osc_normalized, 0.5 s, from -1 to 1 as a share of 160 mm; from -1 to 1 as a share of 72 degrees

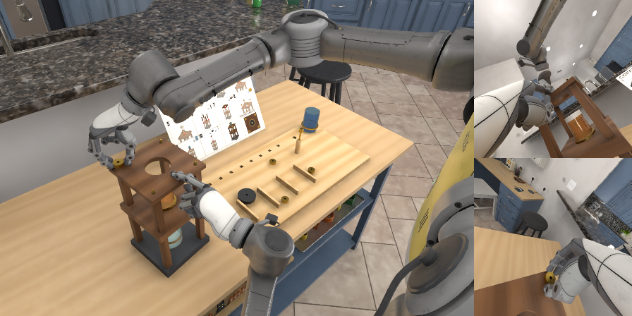R 730 128 321, 0 -1 -100, 79 62 0, 24, tips 15 30 134, 25 68 135, 7 72 135, -11 44 71. L 569 91 251, 87 6 -49, -49 -4 -87, 0, tips 27 -85 102, 31 -119 131, 5 -44 70, -11 -40 63. Base. Camera 186 463 836, 42 -64 -65, -83 -56 2

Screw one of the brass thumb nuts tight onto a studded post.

[-0.006, 0.001, -0.011, -0.001, 0.002, 0.009, 1.00, 0.028, 0.234, -0.112, -0.016, -0.136, -0.061, -0.007, -0.123, -0.056, 0.000, 0.000, -0.037, 0.000, 0.000, 0.000, 0.000, 0.000, 0.000, 1.00, 0.000, 0.000, 0.000, 0.000, 0.000, 0.000, 0.000, 0.000, 0.000, 0.000, 0.000, 0.000, 0.000, 0.000, 0.000]
